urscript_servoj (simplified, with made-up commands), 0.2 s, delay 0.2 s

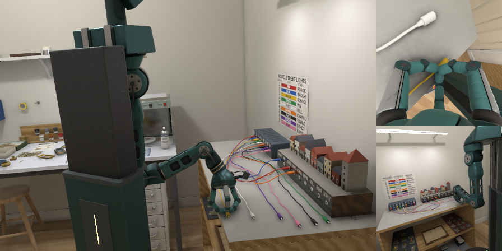R joints 56 -10 124 -13 -81 140, 149 -295 6, -50 -30 -81, -80 53 30, 2, tips 0 -11 136, 6 4 133, -9 5 137. Torso joints 666. Base. Camera -766 -664 572, 85 47 -24, 47 -88 -7
servoj([0.9729, -0.1733, 2.1663, -0.2186, -1.4100, 2.4436])
rq_move(252)
set_thumb([0.000, -0.011, 0.136])
set_index([0.006, 0.004, 0.133])
set_middle([-0.009, 0.005, 0.137])
set_torso([0.666])
set_base([0.000, 0.000, 0.0000])

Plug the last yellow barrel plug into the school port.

servoj([0.9602, -0.1286, 2.2739, -0.1967, -1.5414, 2.3688])
rq_move(255)
set_thumb([0.000, -0.002, 0.131])
set_index([0.001, 0.000, 0.130])
set_middle([0.002, -0.001, 0.129])
set_base([0.000, 0.000, -0.0001])
